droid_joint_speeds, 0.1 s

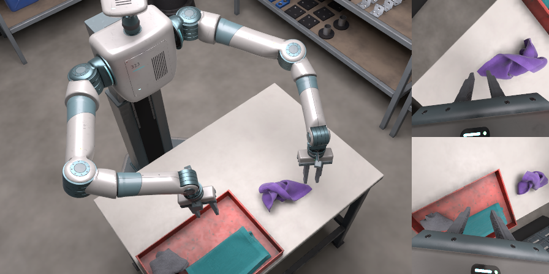R joints 96 34 -110 98 -88 61 -82, 649 -138 182, 10 18 -98, 56 80 20, 60. L joints 84 35 -106 65 94 -61 -5, 765 308 86, 13 -9 -99, -57 -82 0, 36. Torso joints 791. Base. Camera 1256 -505 1690, -48 31 -82, 61 79 -6

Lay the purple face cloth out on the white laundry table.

[0.01, 0.00, 0.01, 0.00, 0.01, 0.01, 0.00, 0.53, -0.20, -0.20, -0.06, -0.45, 0.16, 0.12, -0.43, 0.72, -0.008, 0.000, 0.000, 0.00]
